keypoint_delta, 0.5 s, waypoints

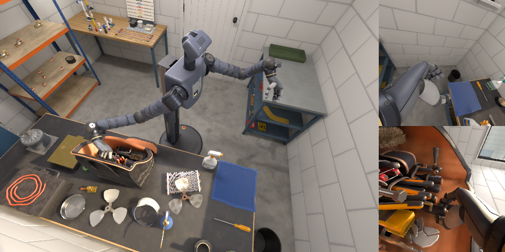R -470 931 324, -17 53 -83, 98 0 -20, 22, tips 15 28 124, 23 65 126, 6 65 125, -10 43 56, -22 42 51. L 560 711 685, -31 65 -70, -95 -22 23, 49, tips 15 -15 124, 21 -79 125, 4 -79 126, -12 -80 122, -27 -82 109. Base. Camera 1250, 4 84 54, 100 -5 0

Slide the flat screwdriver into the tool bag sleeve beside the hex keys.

R468521498568503488540503509t502529489i498483494m500488495r500500500l500500500 L500500500496499502505501500t500500500i500499500m500500500r500500500l500500500
